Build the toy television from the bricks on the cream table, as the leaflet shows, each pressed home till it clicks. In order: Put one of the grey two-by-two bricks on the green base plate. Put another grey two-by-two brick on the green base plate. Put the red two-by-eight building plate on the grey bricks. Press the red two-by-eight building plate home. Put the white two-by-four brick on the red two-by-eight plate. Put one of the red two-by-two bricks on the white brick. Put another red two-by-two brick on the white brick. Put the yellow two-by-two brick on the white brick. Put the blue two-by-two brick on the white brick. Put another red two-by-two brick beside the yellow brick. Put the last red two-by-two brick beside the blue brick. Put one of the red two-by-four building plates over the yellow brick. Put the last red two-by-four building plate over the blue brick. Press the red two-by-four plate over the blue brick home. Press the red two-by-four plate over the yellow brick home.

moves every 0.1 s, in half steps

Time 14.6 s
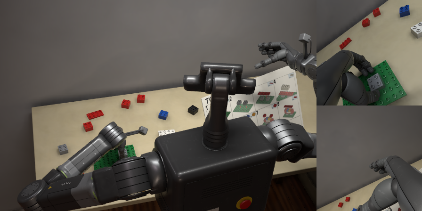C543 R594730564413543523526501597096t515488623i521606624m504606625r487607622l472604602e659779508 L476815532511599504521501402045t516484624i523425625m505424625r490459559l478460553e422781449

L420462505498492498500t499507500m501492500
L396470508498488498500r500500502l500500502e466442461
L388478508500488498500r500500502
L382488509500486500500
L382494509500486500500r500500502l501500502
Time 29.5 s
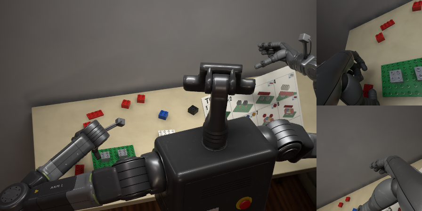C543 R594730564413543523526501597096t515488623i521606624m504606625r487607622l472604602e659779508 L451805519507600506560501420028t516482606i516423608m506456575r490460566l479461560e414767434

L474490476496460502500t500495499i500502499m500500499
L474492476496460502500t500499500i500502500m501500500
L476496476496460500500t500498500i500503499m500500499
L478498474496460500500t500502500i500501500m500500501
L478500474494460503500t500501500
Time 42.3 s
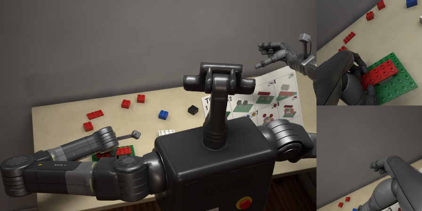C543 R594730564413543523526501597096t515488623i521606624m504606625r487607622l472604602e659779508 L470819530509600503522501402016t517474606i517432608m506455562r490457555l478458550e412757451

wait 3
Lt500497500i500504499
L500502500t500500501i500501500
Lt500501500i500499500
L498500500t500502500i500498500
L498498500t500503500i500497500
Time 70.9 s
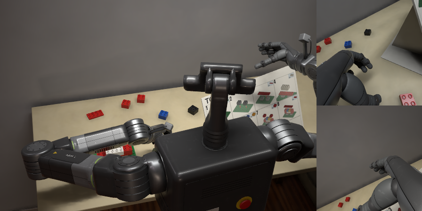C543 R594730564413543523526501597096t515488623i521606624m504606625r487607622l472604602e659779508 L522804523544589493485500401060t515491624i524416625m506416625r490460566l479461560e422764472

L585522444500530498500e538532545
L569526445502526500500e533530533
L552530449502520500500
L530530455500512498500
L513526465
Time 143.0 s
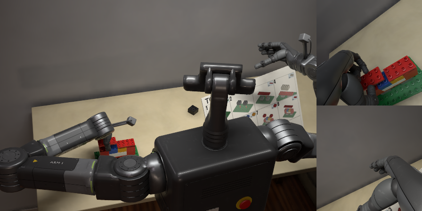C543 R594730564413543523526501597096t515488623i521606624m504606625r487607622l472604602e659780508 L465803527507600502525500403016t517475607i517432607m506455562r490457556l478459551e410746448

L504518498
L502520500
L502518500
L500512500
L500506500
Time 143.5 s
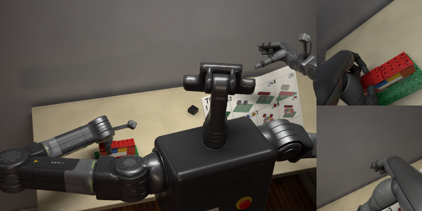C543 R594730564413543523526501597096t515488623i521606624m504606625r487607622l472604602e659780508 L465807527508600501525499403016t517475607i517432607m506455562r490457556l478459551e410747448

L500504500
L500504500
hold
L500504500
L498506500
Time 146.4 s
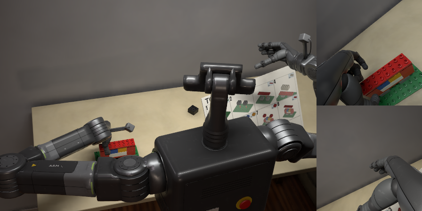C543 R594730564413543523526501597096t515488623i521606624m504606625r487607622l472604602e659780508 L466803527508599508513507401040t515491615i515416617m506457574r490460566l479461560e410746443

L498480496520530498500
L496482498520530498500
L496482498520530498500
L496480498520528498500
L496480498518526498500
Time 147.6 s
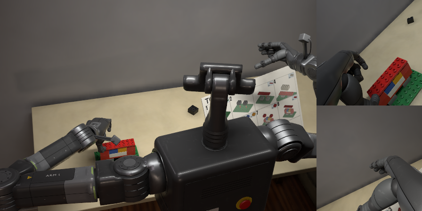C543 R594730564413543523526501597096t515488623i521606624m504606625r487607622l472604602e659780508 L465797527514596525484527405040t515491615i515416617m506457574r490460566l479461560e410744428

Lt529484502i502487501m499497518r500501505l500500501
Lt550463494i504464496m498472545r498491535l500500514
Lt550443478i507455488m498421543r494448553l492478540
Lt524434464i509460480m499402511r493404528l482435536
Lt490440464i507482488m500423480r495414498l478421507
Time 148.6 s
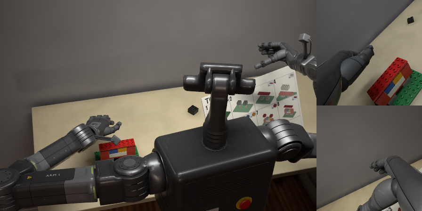C543 R594730564413543523526501597096t515488623i521606624m504606625r487607622l472604602e659780508 L465797527514596525484527405000t554411585i518400626m504403625r484397619l461393597e410744428

Lt472543503i497563507m502576454r506579460l517576480
Lt471537494i501530498m501532456r506541448l514555462
Lt481523495i500507499r502510468l509518464
Lt492509498i500502499m501501495
Lt497502498i500503499m501500498l501500494
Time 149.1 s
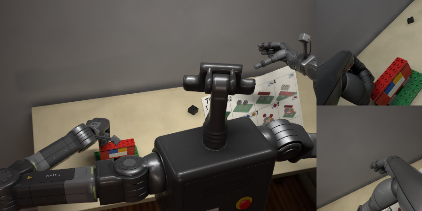C543 R594730564413543523526501597096t515488623i521606624m504606625r487607622l472604602e659780508 L465797527514596525484527405000t523454582i517447626m506457576r490460567l477461561e410744428

L500504498t498502498i501504499
L499514494t498502498i501504499m500500499
L499520492i501504499
L499522494
L500520496i500501500
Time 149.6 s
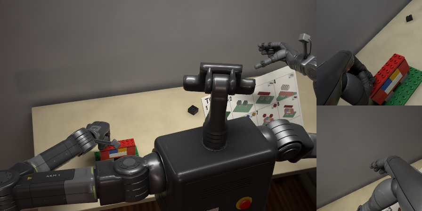C543 R594730564413543523526501597096t515488623i521606624m504606625r487607622l472604602e659780508 L465801525514596525484527405000t521456580i518452625m506457575r490460566l478462560e410744427

L500522498
L500522500
L500524498
L502530496
L502538496
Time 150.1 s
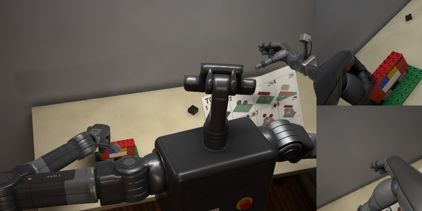C543 R594729563413543523526500597096t515488623i521606624m504606625r487607622l472604602e659780508 L465803525514595527484529406000t521456580i517452625m506457575r490460566l478462560e410745427

L500540498
hold
Li499499500
hold
hold
L500524498i500499500
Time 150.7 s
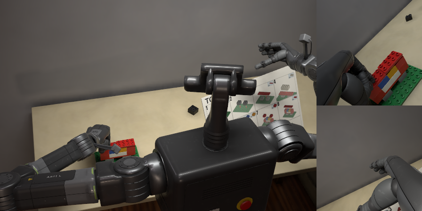C543 R594730563413543523526501597096t515488623i521606624m504606625r487607622l472604602e659780508 L465804525514595528484530406000t521456580i517453624m506457575r490460566l478462560e410746427

L500514498
L500504498
L504492500
L518480504
L537474511e497496536
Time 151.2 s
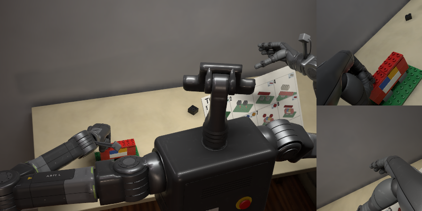C543 R594730564413543523526501597096t515488623i521606624m504606625r487607622l472604602e659780508 L466802526514596525484527405000t521456580i518454624m506457575r490460566l478462560e410745428

L556476517i500499500
L566486518
L560498517
L543506512i500499500
L523504508
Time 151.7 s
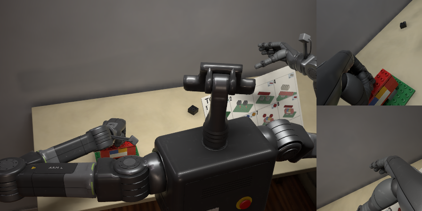C543 R594730564413543523526501597096t515488623i521606624m504606625r487607622l472604602e659779508 L479800529514596525484527405000t521456580i518455624m506457575r490460566l478462560e410748442

hold
Li500499500
hold
Li499497501
L500504502
L501512506500498500500i500498501
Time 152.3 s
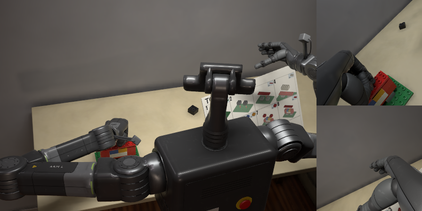C543 R594730564413543523526501597096t515488623i521606624m504606625r487607622l472604602e659779508 L481800530514596525484527405000t521456580i517454624m506457575r490460566l478462560e410749443

L501520508i500498501
L500522504
L500522500
L502524498
L502532496i499498501
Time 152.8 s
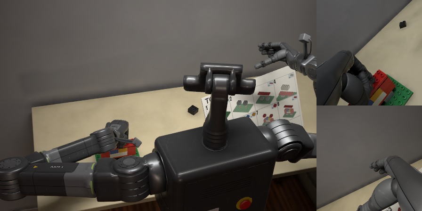C543 R594729563413543523526500597096t515488623i521606624m504606625r487607622l472604602e659779508 L481803531514595527485529405000t521456580i518453624m506457575r490460566l478462560e411751445

L502538496
L502542496
hold
hold
hold
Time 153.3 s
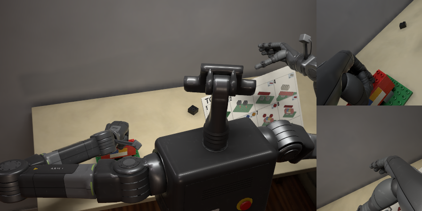C543 R594730563413543523526500597096t515488623i521606624m504606625r487607622l472604602e659780508 L481803530514595529485531406000t521456580i517453624m506457575r490460566l478462560e411752444

L500528498
L500516498
L500504500
L500492500
L500472500
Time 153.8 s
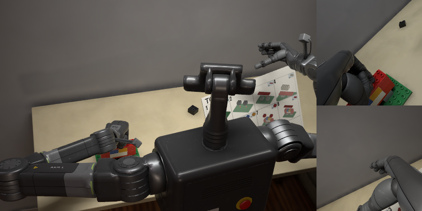C543 R594730564413543523526501597096t515488623i521606624m504606625r487607622l472604602e659780508 L481803530514596526485528405000t521456580i517452625m506457575r490460566l478462560e410751444

L500450498i499500500
L499432494i500501500e495462494
L501422492
L501424492
L501430492
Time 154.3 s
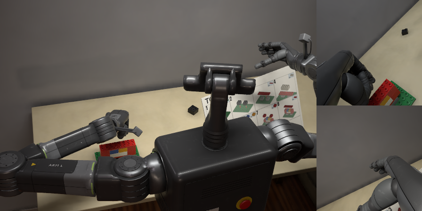C543 R594730564413543523526501597096t515488623i521606624m504606625r487607622l472604602e659779508 L481788529514596526485528405000t521456580i517452624m506457575r490460566l478462560e410744443

L499442492
L499454494
L500474498
L500490500
hold
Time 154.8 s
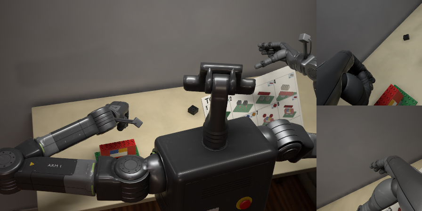C543 R594730564413543523526501597096t515488623i521606624m504606625r487607622l472604602e659779508 L481779528514596525485527405000t521456580i517452624m506457575r490460566l478462560e409740442

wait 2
Li500499500
Lt500500508i499491503m500500504r500500501
Lt498509529i499472505m499498520r500501513l500501505
Lt495533542i501455502m498478541r498487541l500499527
Lt495550532i503459498m498445543r497456552l497475546
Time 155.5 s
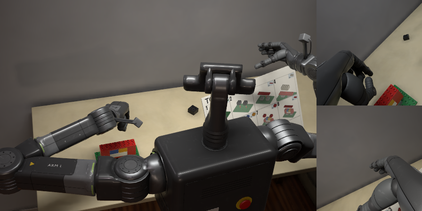C543 R594730564413543523526501597096t515488623i521606624m504606625r487607622l472604602e659779508 L482779528514596525485527405013t519466611i516424629m505453599r490461586l479464570e409740442

Lt497544513i505471495m499448526r497440538l493445538
Lt499526499m500464507r500453512l494438512
Lt499510498m500484500r501476500l498464497
Lr500488498l501487495
Li500499500l501495497
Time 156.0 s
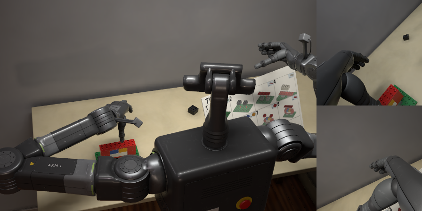C543 R594730564413543523526501597096t515488623i521606624m504606625r487607622l472604602e659779508 L482779528514596525485527405096t515512623i521395624m504395626r488396623l472400604e409740442

hold
hold
hold
hold
hold
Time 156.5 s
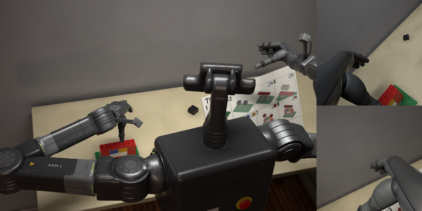C543 R594730564413543523526501597096t515488623i521606624m504606625r487607622l472604602e659780508 L482779528514596525485527405096t515512623i521394624m504394626r487393622l472396602e409740442

hold
hold
hold
hold
hold
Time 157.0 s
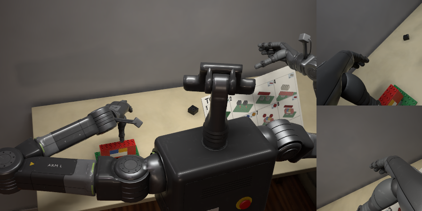C543 R594730564413543523526501597096t515488623i521606624m504606625r487607622l472604602e659780508 L482779528514596525485527405096t515512623i521394624m504394626r487393622l472396602e409740442

done
